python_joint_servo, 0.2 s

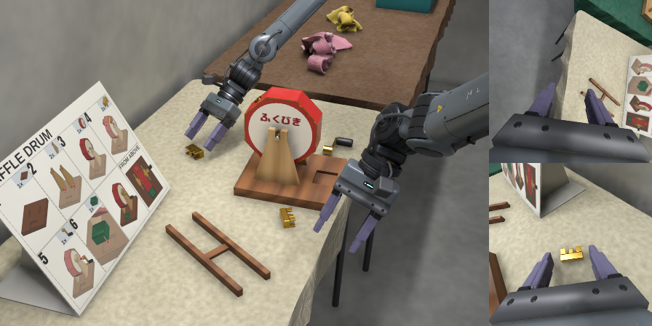R joints 32 27 -70 49 -11 10 -139, 573 -167 41, 55 54 -64, 70 -71 0, 68. L joints 22 77 -91 128 12 -62 -30, 273 360 174, 44 22 -87, 87 -35 35, 58. Torso joints 603. Base. Camera 391 1131 814, 4 -84 -54, -100 -5 0
right.servo_j([0.560, 0.479, -1.221, 0.864, -0.184, 0.178, -2.420])
right.gripper.move(0.068)
left.servo_j([0.376, 1.352, -1.589, 2.227, 0.217, -1.084, -0.527])
left.gripper.move(0.058)
torso.move(0.603)
base.move(0.000, 0.000, 0.000)

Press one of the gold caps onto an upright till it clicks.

right.servo_j([0.585, 0.391, -1.238, 0.705, -0.175, 0.241, -2.434])
left.servo_j([0.376, 1.352, -1.589, 2.227, 0.217, -1.083, -0.527])
